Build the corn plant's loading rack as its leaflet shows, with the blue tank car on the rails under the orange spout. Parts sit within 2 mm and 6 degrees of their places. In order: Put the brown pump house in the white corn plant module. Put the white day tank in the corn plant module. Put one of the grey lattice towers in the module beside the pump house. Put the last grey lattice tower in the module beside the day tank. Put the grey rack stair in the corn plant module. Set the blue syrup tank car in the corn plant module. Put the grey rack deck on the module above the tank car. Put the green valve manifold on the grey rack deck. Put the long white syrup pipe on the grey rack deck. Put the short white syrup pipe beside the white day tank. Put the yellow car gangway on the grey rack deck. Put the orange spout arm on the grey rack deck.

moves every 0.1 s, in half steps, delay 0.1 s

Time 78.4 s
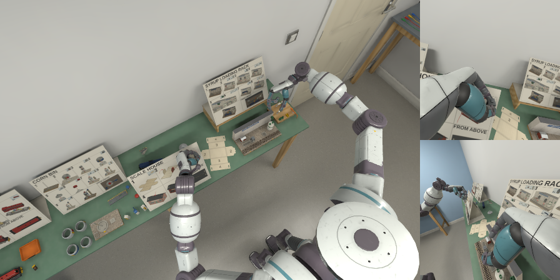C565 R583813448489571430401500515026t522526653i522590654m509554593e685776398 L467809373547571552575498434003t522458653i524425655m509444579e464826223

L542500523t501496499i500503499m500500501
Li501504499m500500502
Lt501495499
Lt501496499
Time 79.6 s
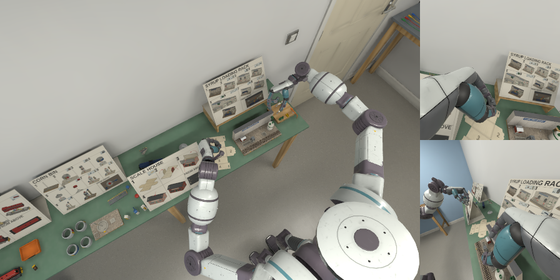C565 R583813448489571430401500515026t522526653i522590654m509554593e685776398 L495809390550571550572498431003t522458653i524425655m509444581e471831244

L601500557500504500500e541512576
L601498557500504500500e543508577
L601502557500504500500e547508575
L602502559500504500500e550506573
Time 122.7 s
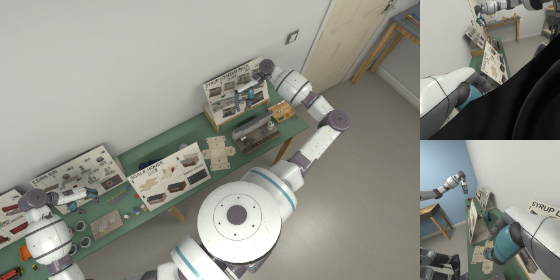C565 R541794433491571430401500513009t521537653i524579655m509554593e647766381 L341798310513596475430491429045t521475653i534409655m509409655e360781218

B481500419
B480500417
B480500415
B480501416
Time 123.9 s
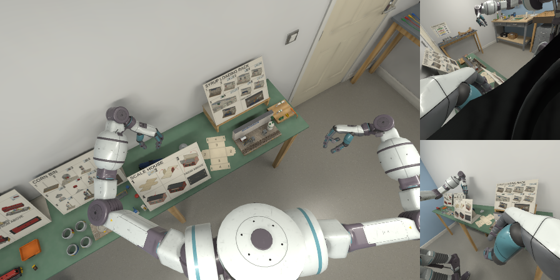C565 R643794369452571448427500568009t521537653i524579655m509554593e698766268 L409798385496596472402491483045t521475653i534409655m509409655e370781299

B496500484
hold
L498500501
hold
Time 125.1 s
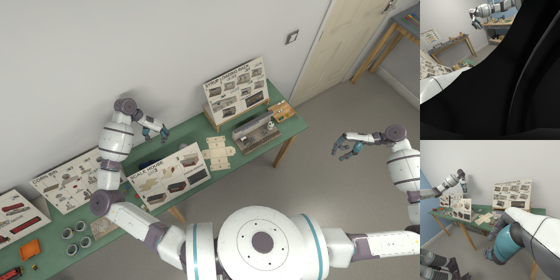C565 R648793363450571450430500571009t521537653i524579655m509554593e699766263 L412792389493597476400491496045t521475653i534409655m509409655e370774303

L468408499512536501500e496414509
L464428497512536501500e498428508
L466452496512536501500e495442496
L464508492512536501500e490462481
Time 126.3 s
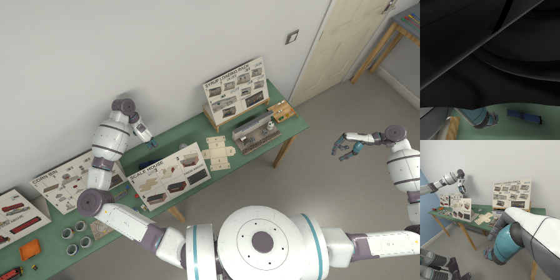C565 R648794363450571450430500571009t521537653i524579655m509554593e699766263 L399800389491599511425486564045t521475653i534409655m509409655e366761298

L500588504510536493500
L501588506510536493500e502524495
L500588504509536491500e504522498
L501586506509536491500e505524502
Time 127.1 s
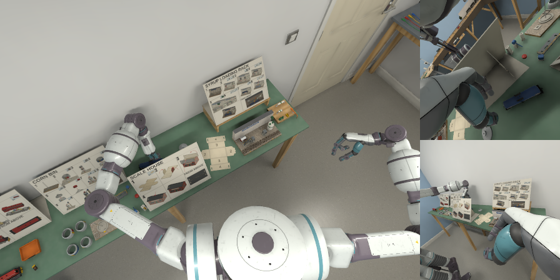C565 R648794363450571450430500571009t521537653i524579655m509554593e699766263 L400839391515596522467484593045t521475653i534409655m509409655e368774299

L489578472504518495500
L487558464
L488538470
L492518481500500500500
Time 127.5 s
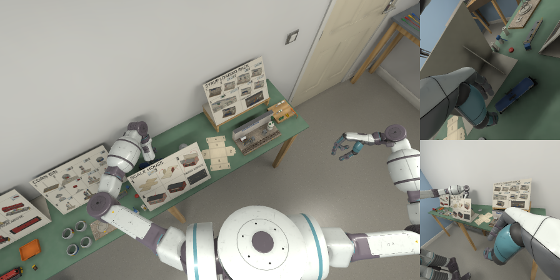C565 R648793363450571450430500571009t521537653i524579655m509554593e699766263 L398853386521595522478482596045t521475653i534409655m509409655e367778294

hold
hold
hold
hold
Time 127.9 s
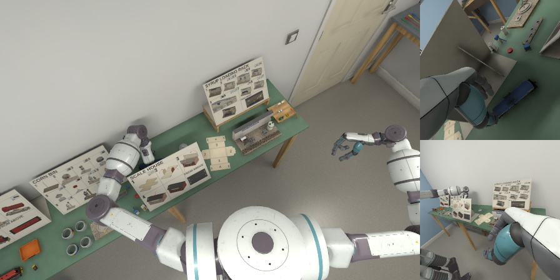C565 R648793363450571450430500571009t521537653i524579655m509554593e699766263 L398854385521595522478482596045t521475653i534409655m509409655e367778294

hold
L495516498
L488532499e501502502
L483546498
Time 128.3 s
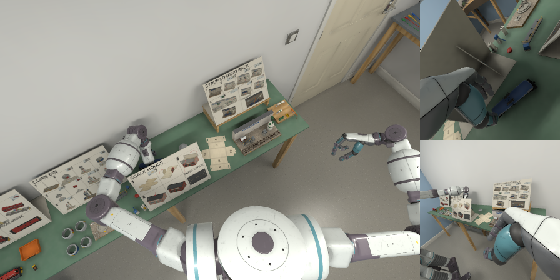C565 R648794363450571450430500571009t521537653i524579655m509554593e699766263 L397857385521595522478483596045t521475653i534409655m509409655e367778294

L481546499
L488542499
L495534503
L500526504
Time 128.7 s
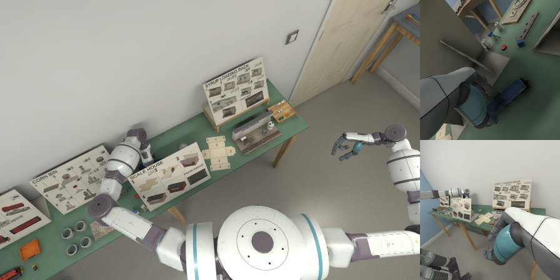C565 R648793363450571450430500571009t521537653i524579655m509554593e699766263 L394866385521595522478483596045t521475653i534409655m509409655e368781295

L502524504
L501516502
hold
hold
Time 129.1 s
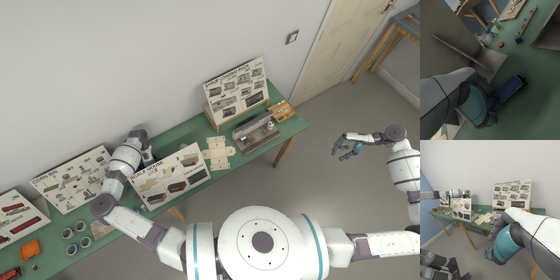C565 R648793364450571450430500571009t521537653i524579655m509554593e699766263 L394869386521595522478483596045t521475653i534409655m509409655e369782296

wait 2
Lt500496500i500504500m500504500
Lt500494500i500505500m500505500
Li500505500m500505500
Lt500496500i500505500m500505500
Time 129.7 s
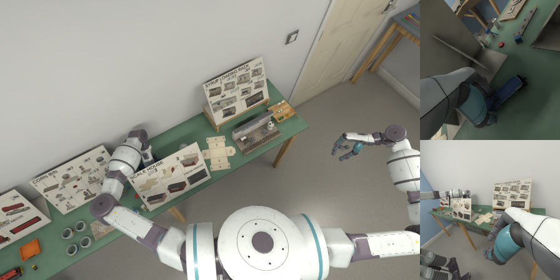C565 R648794363450571450430500571009t521537653i524579655m509554593e699766263 L394869385521595522478482596039t522472653i534412655m509412655e369782296

Lt500496500i500505500m500505500
Lt500496500i500505500m500505500
Lt500501500i500501500m500505500
Lm500505500
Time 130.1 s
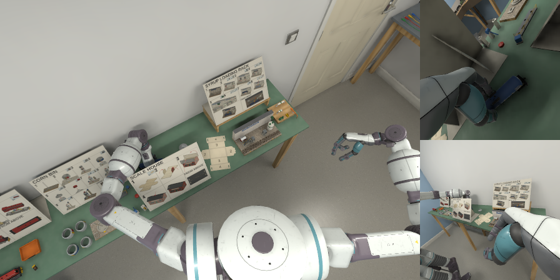C565 R648793363450571450430500571009t521537653i524579655m509554593e699766263 L394869385521595522478482596030t522468654i534417655m509419655e369782296

Lt500495499i500503499m500501499
Lt501486497i499507498m500503498
Lt501480495i499509498m500505497
Lt501481495i499510498m499507497
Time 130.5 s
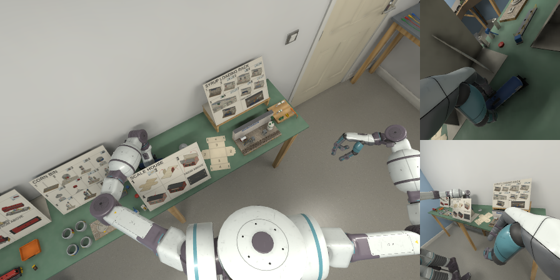C565 R648793363450571450430500571009t521537653i524579655m509554593e699766263 L394869385521595522478482596028t522467653i534418654m509420654e369782296

hold
Lt502483496m499508497
hold
hold
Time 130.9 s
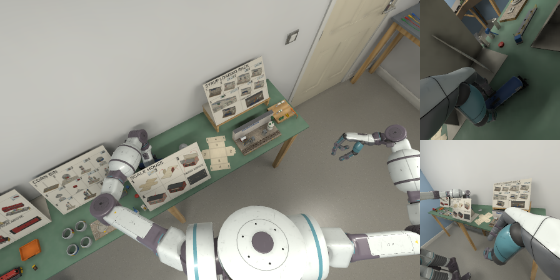C565 R648793363450571450430500571009t521537653i524579655m509554593e699766263 L394869385521595522478482596027t521466653i534418655m509420654e369782296

L500486500
L501470502
L502460508
L508458514
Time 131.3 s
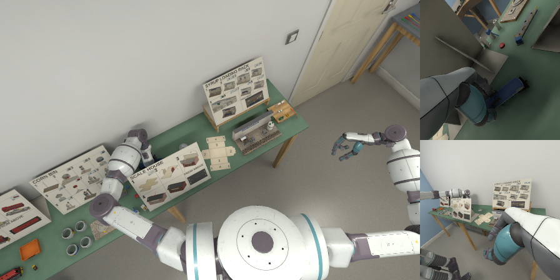C565 R648793364450571450430500571009t521537653i524579655m509554593e699766263 L394865386521595522478482596027t521466653i534419655m509420654e368781295

L516446530
L526432545e513482536
L546422543e515478540
L561416533e514478534
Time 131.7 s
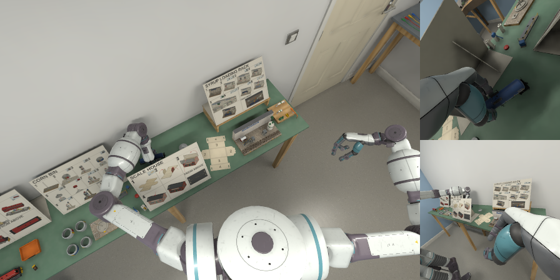C565 R648793363450571450430500571009t521537653i524579655m509554593e699766263 L397855391521595522478482596026t521466653i534419655m509420654e369779299

L571410526e514480531
L571412523e515480533
L570416521e517480536
L570414524e518480538
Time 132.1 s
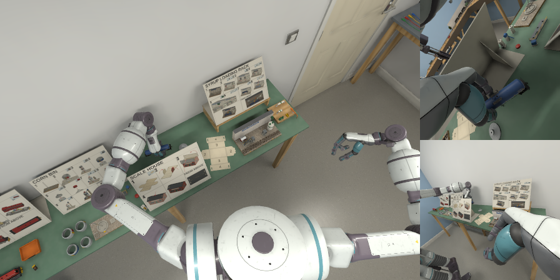C565 R648793363450571450430500571009t521537653i524579655m509554593e699765263 L411838397521595522478482596026t521466653i534419655m509420654e372774306

L571412526e522478541
L572414525e524474544
L572412525e524454544
L571414523e526446545
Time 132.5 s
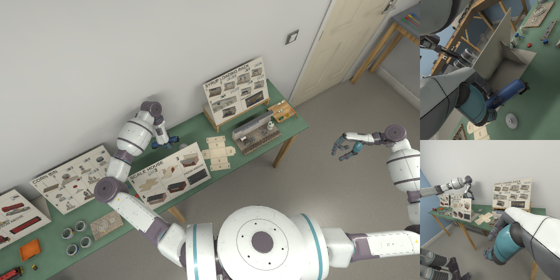C565 R648793364450571450430500571009t521537653i524579655m509554593e699766263 L425820402521595522478482596026t521466653i534419655m509420654e376770314

L573414522e528436544
L578420522500498500500e534446546
L587434523e540464549
L599450524500496500500e546480552
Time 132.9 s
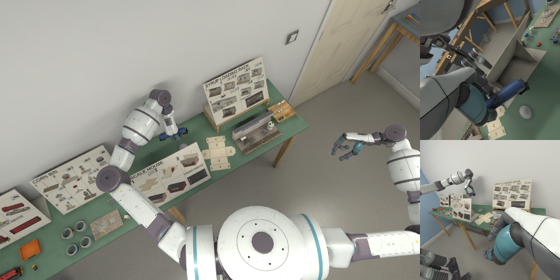C565 R648793363450571450430500571009t521537653i524579655m509554593e699765263 L440803407520595522477482596026t521466653i534419655m509420654e382758324

L607472522499496498500e549490553
L611486520499494498500e550496550
L612496519500494500500e553500549
L614498518502494499500e558500548
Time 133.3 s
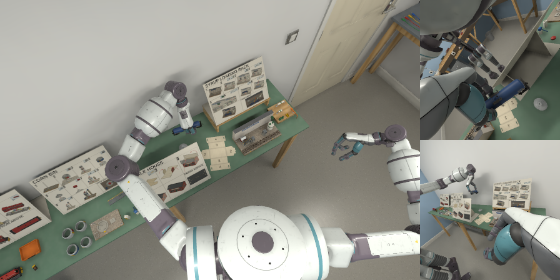C565 R648794364450571450430500571009t521537653i524579655m509554593e699766263 L461796412520595522474483595026t521466653i534419655m509420654e392755334

L613500516502494499500e560500547
L613502516501494497500e563502546
L613504516499494498500t503483495i498509497e566502546
L612502519500494500500e569500544
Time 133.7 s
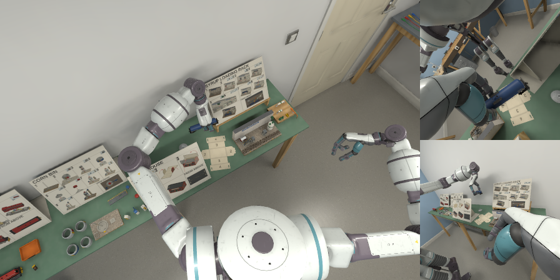C565 R648794363450571450430500571009t521537653i524579655m509554593e699766263 L485796415518595523470483594026t521466653i534419655m509420654e405755345

L612504519500494500500e574500544
L614502518502494499500e576498541
L613500516502494499500e579496537
L613502516502494499500e582498535
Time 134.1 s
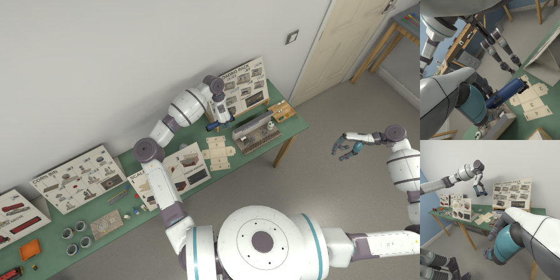C565 R648793364450571450430500571009t521537653i524579655m509554593e699766263 L511797420517596524466483592026t522466653i533419654m509420654e424755356

L613504516502494499500e584498534
L614504518502492499500e587498531
L613510516502492499500e589500527
L610516514502494499500e589504522
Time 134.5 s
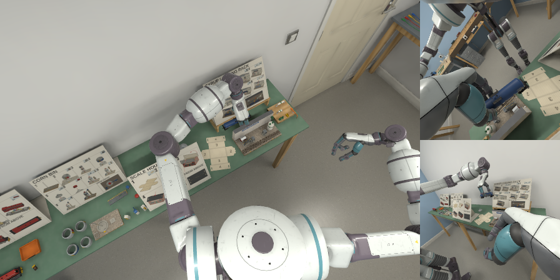C565 R648794363450571450430501571009t521537653i524579655m509554593e699766263 L534798424516596524461483591026t522466653i533419654m509420654e443754363

L600540505502494499500e577518516
L587566497502494499500e560532511
L567586489502494499500e539544504
L551596481502494499500e525562500
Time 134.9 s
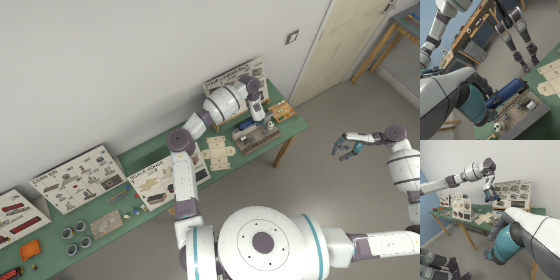C565 R648794363450571450430500571009t521537653i524579655m509554593e699765263 L552805425515596525458483589026t522466653i533419654m509420654e455757365

L541604478e516570496
L540606476501496497500e518566495
L539604479502496499500e517558493
L540604476500494500500e521556493
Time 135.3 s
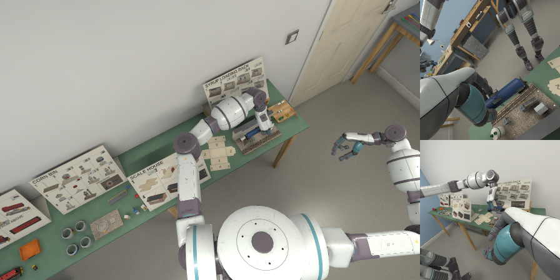C565 R648793364450571450430500571009t521537653i524579655m509554593e699766263 L562826421514596526455483587026t522466653i533419654m509420654e460770365

L540608476e525558491
L538602482500496500500e527554490
L519594501502496499500t501484496e527546490
L500582521e524538489
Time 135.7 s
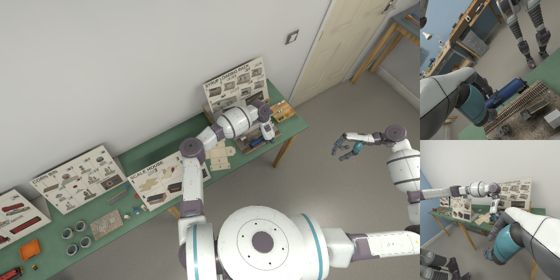C565 R648793363450571450430500571009t521537653i524579655m509554593e699766263 L570847417513596526452483586026t522466653i533419654m509420654e466781363

L486558533e519524492
L483538527e514516497
L490518515500500500500
L497504506
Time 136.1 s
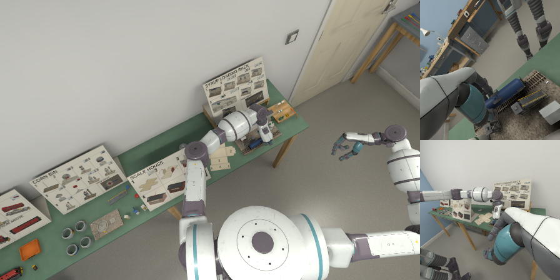C565 R648794364450571450430500571009t521537653i524579655m509554593e699766263 L569861422513596526451483585026t522466653i533419654m509420654e470787362

hold
hold
hold
L498498501
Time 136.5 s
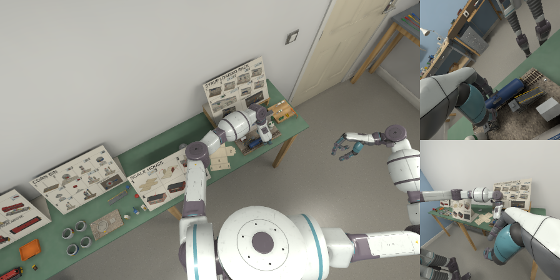C565 R648793363450571450430500571009t521537653i524579655m509554593e699766263 L569861423513596526451483585026t521466653i533419654m509420654e470788362

hold
hold
hold
L498498501
hold
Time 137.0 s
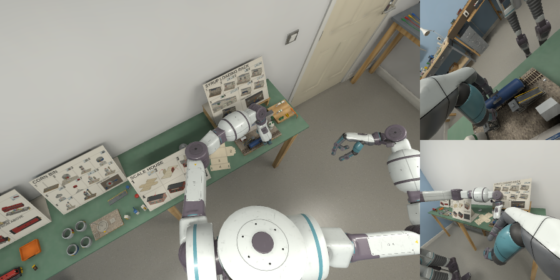C565 R648793363450571450430500571009t521537653i524579655m509554593e699766263 L568861423513596526451483585026t521466653i533419654m509420654e470787362

hold
hold
L502502499499500507500
L501506497499498512500
L503506496500498516500
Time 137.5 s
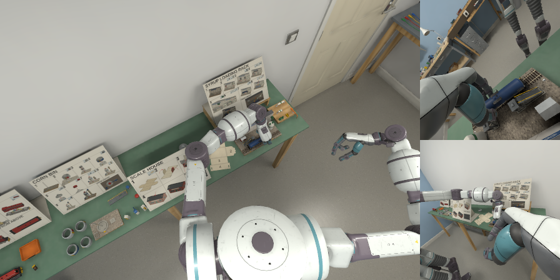C565 R648793363450571450430500571009t521537653i524579655m509554593e699766263 L568862423511596526451482585026t521466653i533419654m509420654e472787362

L501508497498498517500
L503508496499500514500
L502512499500500509500
L500508500500500504500
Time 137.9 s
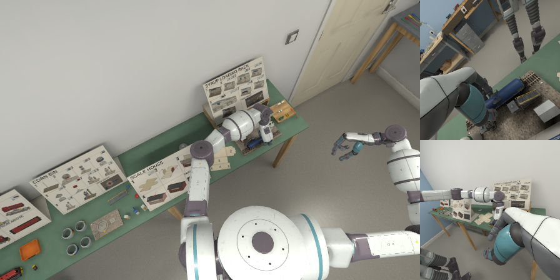C565 R648793363450571450430500571009t521537653i524579655m509554593e699766263 L568863422501597525452478585026t521466653i533419654m509420654e477785362

hold
L499500498
hold
hold
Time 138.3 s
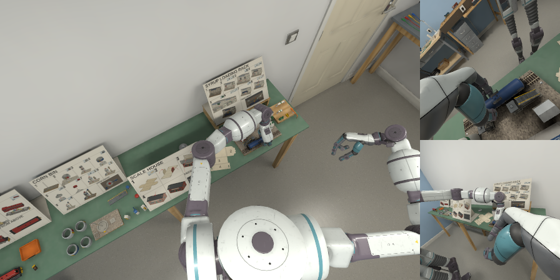C565 R648793364450571450430500571009t521537653i524579655m509554593e699766263 L568864422500597525452477585026t521466653i533419654m509420654e478785362

hold
hold
hold
L500500500499500503500
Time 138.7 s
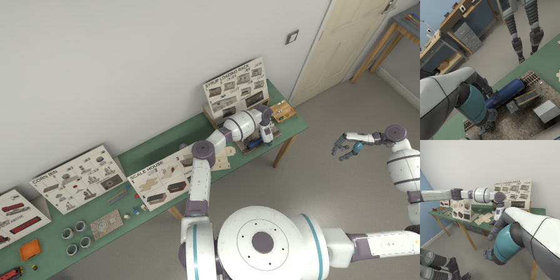C565 R648794363450571450430500571009t521537653i524579655m509554593e699766263 L568864422500597525452477585026t521466653i533419654m509420654e478785362

L500502500497502504500
L501504502497502504500
L501506502
L502502499
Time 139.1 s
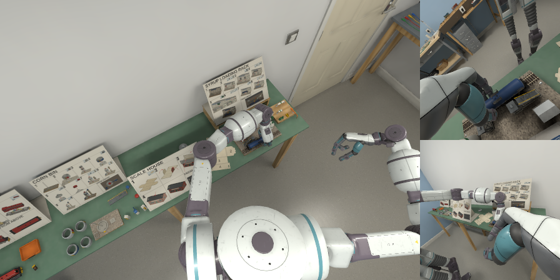C565 R648794363450571450430500571009t521537653i524579655m509554593e699766263 L568865423498597524453478586026t521466653i533419654m509420654e480786362

L502500495
hold
L503500496
L503500496
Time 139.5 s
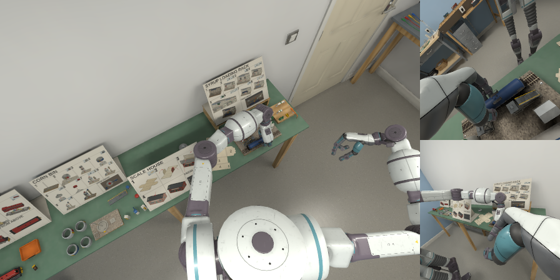C565 R648793363450571450430500571009t521537653i524579655m509554593e699766263 L568865422498597524454478586026t521466653i533419654m509420654e480786362

hold
L501498497
hold
hold
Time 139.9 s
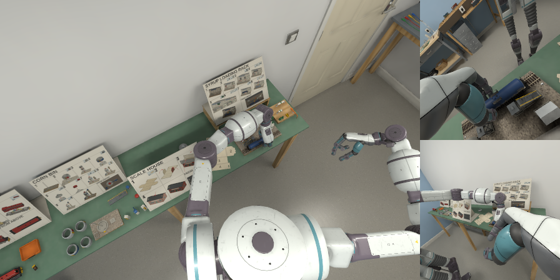C565 R648794364450571450430500571009t521537653i524579655m509554593e699766263 L568865421498597524454478586026t521466653i533419654m509420654e480786362

L500500500
hold
L499498503
L499496503
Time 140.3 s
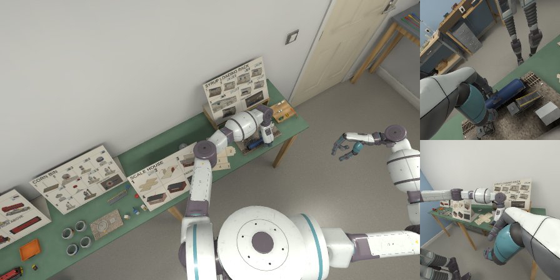C565 R648794363450571450430500571009t521537653i524579655m509554593e699766263 L568865421498597524454478586026t521466653i533419654m509420654e480786362

L498494501t500484496
hold
L501496497
hold
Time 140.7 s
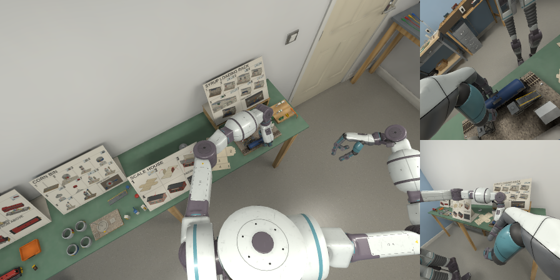C565 R648793363450571450430500571009t521537653i524579655m509554593e699766263 L568864422498597524454478586026t521466653i533419654m509420654e480785362

hold
L501500497
hold
hold
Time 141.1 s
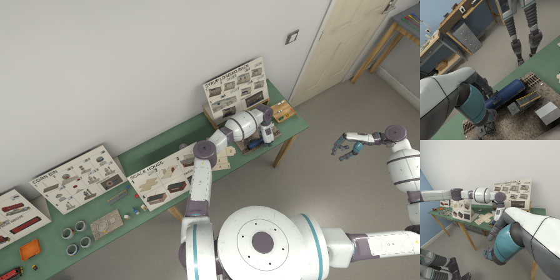C565 R648794363450571450430500571009t521537653i524579655m509554593e699766263 L569864421498597524454478586026t520466653i533419654m509420654e480785362

hold
L500500500500498500500
hold
L500500500500498500500
hold
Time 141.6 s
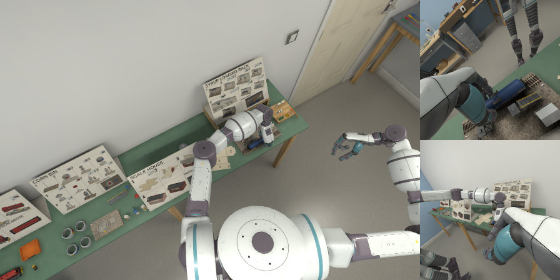C565 R648793363450571450430500571009t521537653i524579655m509554593e699766263 L569864421498597524453478585026t520466653i533419654m509420654e479786362

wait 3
L500500500
L500502500
Lt502484496
L499502498
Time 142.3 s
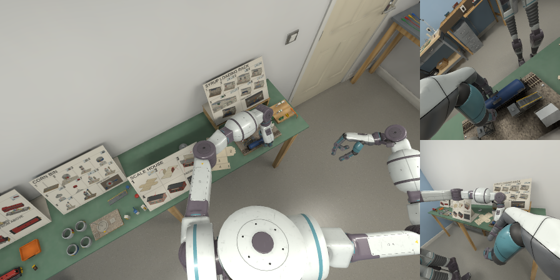C565 R648794363450571450430500571009t521537653i524579655m509554593e699766263 L569865421498597524452478585026t521466653i533419654m509420654e479786362

L500502500
L500502500
hold
L501502497
